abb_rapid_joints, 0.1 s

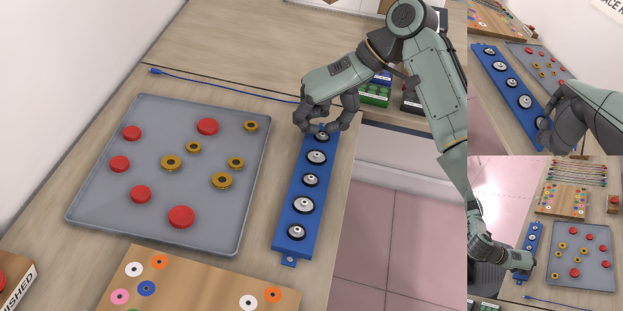R joints 75 10 107 37 -103 -63, 313 -391 27, 0 0 -100, 100 2 0, 2, tips 22 40 129, 24 70 131, 8 53 78, -13 50 69. Torso joints 618. Camera 563 356 681, -8 -72 -69, -100 6 5
MoveAbsJ [74.9,9.6,107.1,36.8,-103.2,-62.8], vmax, fine, tool0;
g_MoveTo 1.8;
Set_thumb [22.1,40.3,128.8];
Set_index [24.2,69.7,130.8];
Set_middle [8.1,52.8,78.4];
Set_ring [-13.4,49.7,69.1];
Set_torso [618.0];

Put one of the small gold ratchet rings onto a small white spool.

MoveAbsJ [72.2,11.0,106.3,37.4,-104.7,-63.9], vmax, fine, tool0;
g_MoveTo 14.4;
Set_thumb [22.1,30.7,128.8];
Set_index [23.2,80.3,130.4];
Set_middle [8.1,52.8,85.5];
Set_ring [-13.4,48.3,77.2];
